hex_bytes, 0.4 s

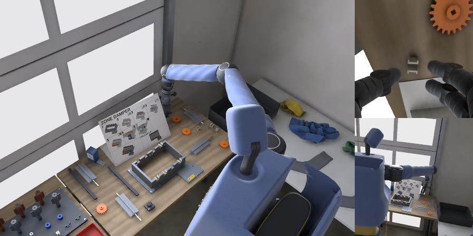R -10 1675 1653, -11 99 -7, 45 -1 -89, 35, tips 0 -29 176, 15 29 178, -15 28 178. Base. Camera 1736, 4 72 69, 100 -5 0

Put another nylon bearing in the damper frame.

8067FA808800800800C4B800800800800800800800800800800800803
